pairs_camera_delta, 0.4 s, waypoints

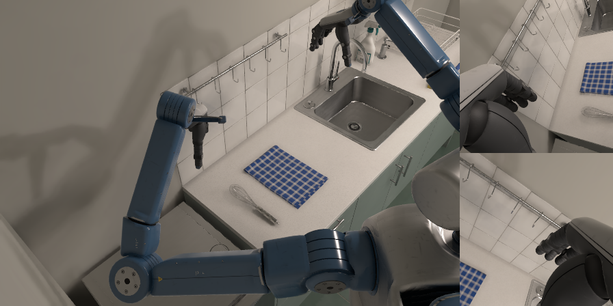R 368 -365 1453, 6 70 71, -64 -52 56, 136, tips 22 -13 176, 30 145 178, 6 146 178, -18 146 173, -40 145 147. L -93 -27 1258, 6 70 71, -4 71 -70, 136, tips 21 13 176, 30 -145 178, 6 -146 178, -18 -147 173, -40 -145 147. Camera 1425, -6 -70 -72

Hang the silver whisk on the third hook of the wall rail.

R: position x=-1 y=+0 z=+1 rotation rx=-0.2 ry=+0.1 rz=-0.1 grip=-31 thumb thumb_x=+0 thumb_y=+18 thumb_z=+0 index index_x=+0 index_y=-17 index_z=+0 middle middle_x=+0 middle_y=-17 middle_z=+0 ring ring_x=+0 ring_y=-17 ring_z=+0 little little_x=+1 little_y=-12 little_z=+6 | L: position x=+45 y=+43 z=+74 rotation rx=-0.3 ry=+5.0 rz=+3.6 grip=-31 thumb thumb_x=+0 thumb_y=-18 thumb_z=+0 index index_x=+0 index_y=+17 index_z=+0 middle middle_x=+0 middle_y=+17 middle_z=+0 ring ring_x=+0 ring_y=+18 ring_z=+0 little little_x=+1 little_y=+11 little_z=+6
